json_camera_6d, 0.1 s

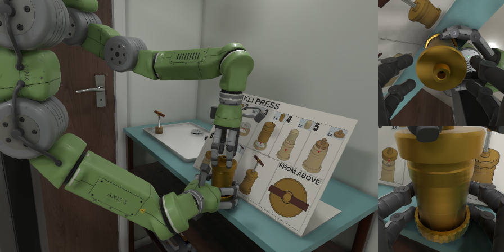R 92 172 751, 53 -5 84, 83 21 -51, 52, tips 19 -33 147, 18 35 146, -18 42 146, -18 -40 146. L 99 83 724, -6 95 29, -30 26 -92, 69, tips 19 43 146, 18 -43 147, -18 -42 147, -18 43 147. Base. Camera 411, 5 -95 -29
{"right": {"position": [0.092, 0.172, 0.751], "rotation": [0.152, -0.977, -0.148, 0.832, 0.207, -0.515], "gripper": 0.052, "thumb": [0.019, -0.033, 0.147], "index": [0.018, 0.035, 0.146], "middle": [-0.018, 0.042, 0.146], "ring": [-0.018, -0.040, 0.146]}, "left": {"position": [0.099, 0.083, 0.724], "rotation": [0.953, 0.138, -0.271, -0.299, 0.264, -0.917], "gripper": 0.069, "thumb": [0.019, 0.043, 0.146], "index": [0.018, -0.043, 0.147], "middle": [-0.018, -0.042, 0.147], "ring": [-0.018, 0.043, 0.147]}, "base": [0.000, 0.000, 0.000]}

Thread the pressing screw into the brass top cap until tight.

{"right": {"position": [0.092, 0.172, 0.750], "rotation": [0.151, -0.977, -0.152, 0.832, 0.209, -0.515], "gripper": 0.037, "thumb": [0.019, 0.000, 0.135], "index": [0.017, -0.012, 0.125], "middle": [-0.019, -0.008, 0.127], "ring": [-0.019, 0.008, 0.128]}, "left": {"position": [0.100, 0.053, 0.743], "rotation": [0.982, 0.106, -0.157, -0.181, 0.279, -0.943], "gripper": 0.070, "thumb": [0.019, 0.043, 0.146], "index": [0.018, -0.043, 0.147], "middle": [-0.018, -0.043, 0.147], "ring": [-0.018, 0.043, 0.147]}, "base": [0.000, 0.000, 0.000]}
